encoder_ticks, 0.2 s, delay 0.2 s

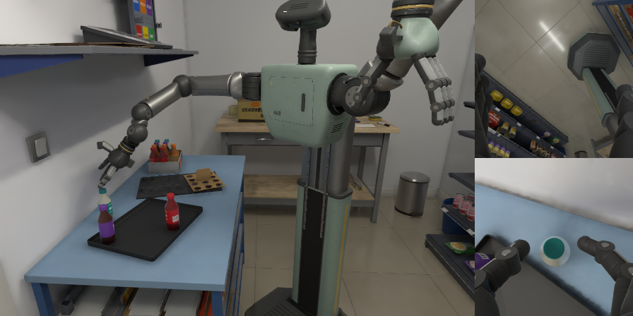R joints 91 68 -107 97 -45 -32 -139, 651 -486 178, 59 -25 -76, -38 -93 1, 49, tips 0 -34 145, 23 100 132, 0 32 147, -23 99 132. L joints 3 147 5 101 -84 57 -165, 385 456 541, 0 0 -100, 0 -100 0, 126, tips 0 76 145, 23 -74 147, 0 -74 147, -23 -74 147. Torso joints 837. Base. Camera 951 687 636, -61 -72 -32, -76 65 -1
3078,2827,835,3148,1532,1689,470,49,0,-34,145,23,100,132,0,32,147,-23,99,132,2087,3717,2104,3193,1088,2696,167,126,0,76,145,23,-74,147,0,-74,147,-23,-74,147,837,0,0,2048

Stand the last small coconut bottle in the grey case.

3042,2814,825,3127,1578,1686,465,38,0,-29,145,23,103,129,0,27,147,-23,103,128,2087,3717,2104,3192,1089,2696,167,126,0,76,145,23,-74,147,0,-74,147,-23,-74,147,837,0,0,2048
